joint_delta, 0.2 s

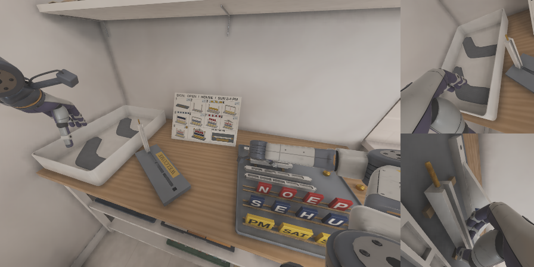R joints 65 78 -85 112 28 -99 59, 428 -554 37, -40 -56 -72, 81 -59 1, 18, tips 15 30 124, 23 63 125, 6 63 125, -9 41 58, -21 40 52. L joints 94 43 -62 99 67 -98 49, 592 200 310, 0 0 -100, -100 0 0, 96, tips 15 12 123, 21 -106 124, 4 -106 125, -13 -107 122, -28 -104 102. Torso joints 666. Base. Head -22 35. Camera 132 -33 545, 76 -30 -57, -37 -93 0

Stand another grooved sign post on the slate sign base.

R514525516512540536440485t501512496i499495499m500495498r499501499l500500500 L500500500501500500500500 B500500500
